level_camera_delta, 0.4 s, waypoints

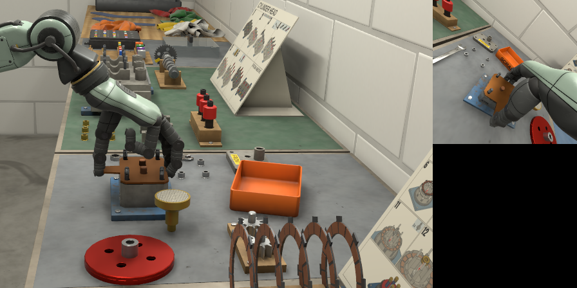R -122 388 1034, 2 100 0, 99 -2 16, 102, tips 20 -3 149, 30 118 150, 8 118 150, -14 49 71. Camera 452, 2 31 95, 100 -5 0

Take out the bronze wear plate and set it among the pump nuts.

R500457500500500502485t500527502i499485502m499485500r500501496
